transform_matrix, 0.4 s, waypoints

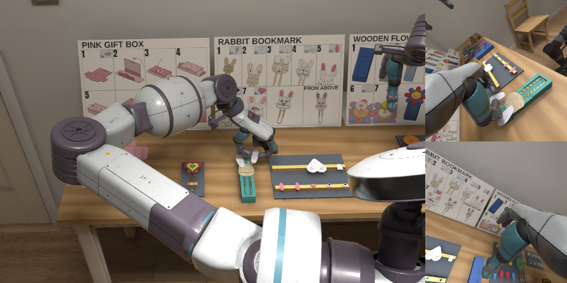R 705 -50 292, 0 0 -100, 100 0 0, 119, tips 21 -14 152, 30 130 154, 6 130 155. L 641 285 48, 0 -1 -100, -2 100 -1, 6, tips 24 -38 133, 27 -75 136, 9 -55 81. Base. Camera -373 231 1049, 72 13 -68, 17 -99 -1
right matrix: 0.000 1.000 -0.001 0.705 1.000 0.000 0.000 -0.050 0.000 -0.001 -1.000 0.292; gripper: 0.119; thumb: 0.021 -0.014 0.152; index: 0.030 0.130 0.154; middle: 0.006 0.130 0.155
left matrix: -1.000 -0.024 -0.002 0.641 -0.024 1.000 -0.008 0.285 0.003 -0.008 -1.000 0.048; gripper: 0.006; thumb: 0.024 -0.038 0.133; index: 0.027 -0.075 0.136; middle: 0.009 -0.055 0.081
base: 0.000 0.000 0.000

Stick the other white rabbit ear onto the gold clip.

right matrix: 0.000 1.000 -0.001 0.705 1.000 0.000 0.000 -0.051 0.000 -0.001 -1.000 0.292
left matrix: -1.000 -0.017 -0.005 0.641 -0.017 1.000 0.001 0.287 0.005 0.002 -1.000 0.046; gripper: 0.000; thumb: 0.024 -0.042 0.131; index: 0.027 -0.070 0.134
